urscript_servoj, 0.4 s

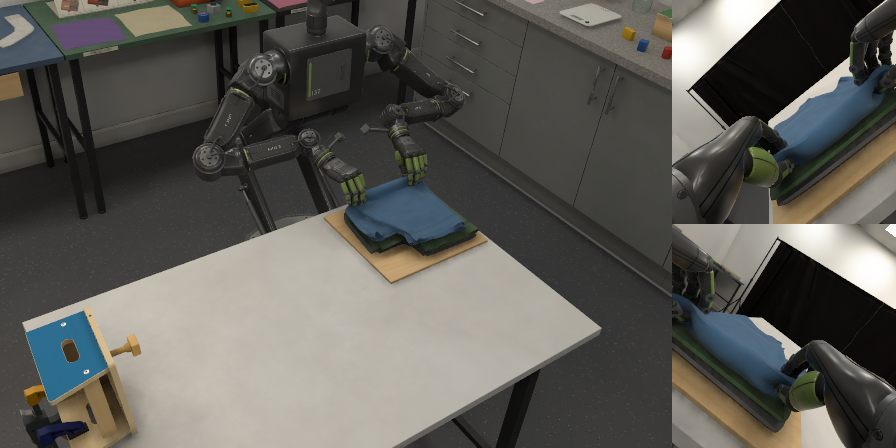R joints 39 51 -69 136 -9 -68 75, 445 -115 71, 51 14 -85, 84 16 52, 3, tips 17 41 123, 19 60 126, 3 57 125, -13 53 122, -28 53 109. L joints 42 42 -73 134 -10 -76 74, 444 72 68, 50 -13 -86, -84 17 -51, 3, tips 17 -41 123, 20 -60 126, 4 -58 125, -13 -53 122, -28 -53 110. Torso joints 321. Base. Camera 1794 -1176 1315, -64 46 -62, 56 83 5
servoj([0.6848, 0.8958, -1.1986, 2.3791, -0.1608, -1.1942, 1.3147]) # right
rq_move(248) # right
set_thumb([0.017, 0.041, 0.123]) # right
set_index([0.019, 0.060, 0.126]) # right
set_middle([0.003, 0.057, 0.125]) # right
set_ring([-0.013, 0.053, 0.122]) # right
set_little([-0.028, 0.053, 0.109]) # right
servoj([0.7405, 0.7331, -1.2730, 2.3406, -0.1794, -1.3277, 1.2902]) # left
rq_move(248) # left
set_thumb([0.017, -0.041, 0.123]) # left
set_index([0.020, -0.060, 0.126]) # left
set_middle([0.004, -0.058, 0.125]) # left
set_ring([-0.013, -0.053, 0.122]) # left
set_little([-0.028, -0.053, 0.110]) # left
set_torso([0.321])
set_base([0.000, 0.000, 0.0000])

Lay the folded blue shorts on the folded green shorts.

servoj([0.7482, 0.8735, -1.1817, 2.3871, 0.0042, -1.2639, 1.2584]) # right
rq_move(214) # right
set_thumb([0.015, 0.030, 0.124]) # right
set_index([0.021, 0.063, 0.125]) # right
set_middle([0.004, 0.063, 0.124]) # right
set_ring([-0.012, 0.062, 0.122]) # right
set_little([-0.028, 0.063, 0.109]) # right
servoj([0.7854, 0.7132, -1.2413, 2.3458, -0.0314, -1.3863, 1.2497]) # left
rq_move(215) # left
set_thumb([0.015, -0.030, 0.125]) # left
set_index([0.021, -0.063, 0.126]) # left
set_middle([0.004, -0.063, 0.126]) # left
set_ring([-0.013, -0.063, 0.121]) # left
set_little([-0.028, -0.061, 0.109]) # left
